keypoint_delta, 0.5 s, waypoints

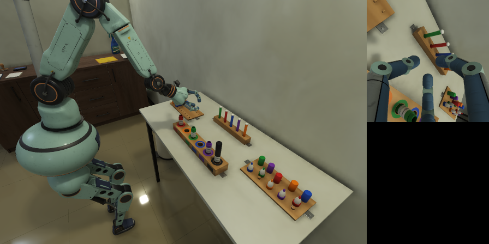R 55 450 793, 75 60 28, 61 -47 -64, 29, tips 0 -23 147, 19 11 147, -20 11 147. Base. Camera 609, -1 58 82, 100 2 0

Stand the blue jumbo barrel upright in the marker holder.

R515476680403568452428584458i500500500m499500500 B500500500
